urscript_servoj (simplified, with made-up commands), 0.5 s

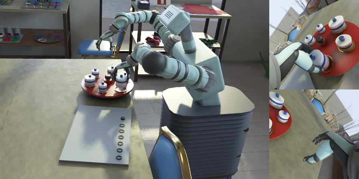R joints 127 106 -90 119 -113 73 -161, 558 -333 150, 0 0 -100, 100 9 0, 57, tips 13 4 105, 17 74 105, 3 74 105. L joints 133 53 -87 126 97 -87 116, 494 0 107, 0 0 -100, -95 31 0, 51, tips 13 -7 105, 18 -70 105, 4 -70 105. Torso joints 66. Base. Camera 675 1303 765, -17 -86 -48, -99 16 7
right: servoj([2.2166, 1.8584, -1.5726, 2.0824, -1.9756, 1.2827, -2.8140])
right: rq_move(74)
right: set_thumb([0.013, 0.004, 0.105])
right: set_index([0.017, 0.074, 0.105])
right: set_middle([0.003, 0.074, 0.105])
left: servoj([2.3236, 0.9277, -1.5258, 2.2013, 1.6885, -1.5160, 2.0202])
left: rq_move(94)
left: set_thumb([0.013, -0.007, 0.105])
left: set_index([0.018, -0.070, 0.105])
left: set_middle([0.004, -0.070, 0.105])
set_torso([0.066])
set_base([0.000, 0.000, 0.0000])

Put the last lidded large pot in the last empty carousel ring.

right: rq_move(73)
right: set_thumb([0.013, 0.004, 0.104])
left: servoj([2.3034, 0.9212, -1.5357, 2.2091, 1.6564, -1.5122, 2.0348])
left: rq_move(140)
left: set_thumb([0.015, -0.022, 0.104])
left: set_index([0.018, -0.060, 0.104])
left: set_middle([0.004, -0.066, 0.104])
set_base([0.000, 0.000, -0.0002])
